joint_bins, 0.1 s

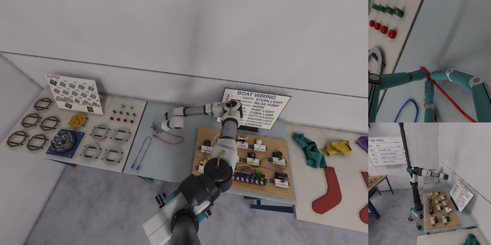R joints 69 59 -99 100 -124 22 22, 592 -156 23, 57 42 -71, -57 -42 -70, 7, tips 0 -13 199, 8 4 200, -8 4 200. Torso joints 451. Base. Camera 32 -48 1105, 38 -27 -89, -59 -81 0

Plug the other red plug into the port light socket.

141 127 125 127 152 144 109 0 128 128 128 128 128 128 128 128 128 128 128 128 128
